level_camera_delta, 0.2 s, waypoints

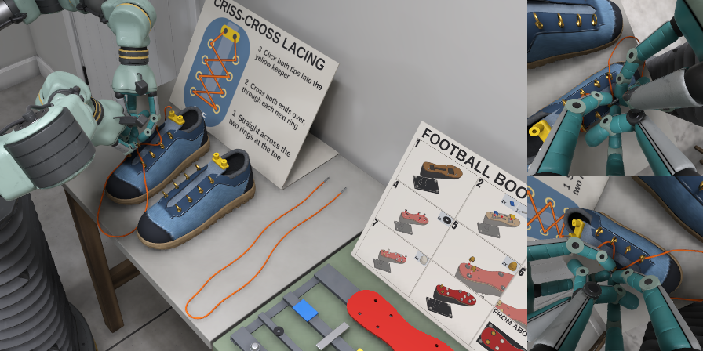R -277 881 1015, 31 82 48, -56 57 -61, 7, tips 0 24 113, 5 1 144, -6 1 144. L -268 880 1031, -4 89 -45, -65 -36 -67, 20, tips 0 -27 100, 12 -7 147, -12 -7 146. Base. Camera 1000, 0 70 72, 100 0 0

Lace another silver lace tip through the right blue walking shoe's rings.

R505502491502506510509t500500500i483497489m517497489 L509493503501500501499t500500500i500500500m501500500 B500500500
